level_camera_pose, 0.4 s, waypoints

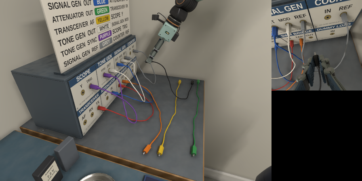R 65 275 764, -48 87 12, 24 0 97, 14. Camera 440, -1 51 86, 100 3 0
R516569441452587512524500597014

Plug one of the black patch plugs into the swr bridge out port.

R502590444454587518534499594000
